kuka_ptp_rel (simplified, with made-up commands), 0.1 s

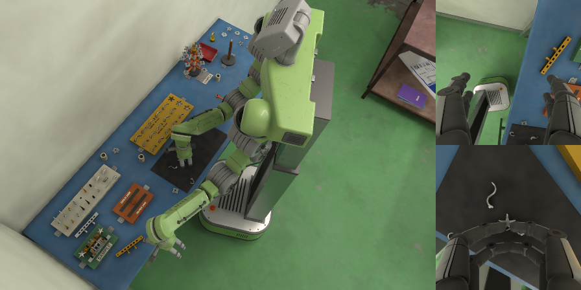R joints -50 -11 46 66 133 133 -112, 324 108 18, -6 -2 -100, 41 -91 0, 5, tips 18 -11 131, 18 10 131, -18 7 130, -18 -6 130. L joints 57 -22 79 54 123 144 -124, 297 533 129, 0 0 -100, 98 -18 0, 126, tips 18 74 147, 18 -74 147, -18 -74 147, -18 74 147. Torso joints 739. Base. Camera 150 791 1505, 2 -47 -88, -97 -21 9

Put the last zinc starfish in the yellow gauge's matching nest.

R: PTP_REL {A1 2.59, A2 -2.31, A3 1.83, A4 1.50, A5 -1.20, A6 1.72, A7 -0.64}
R: GRIP(0.0)
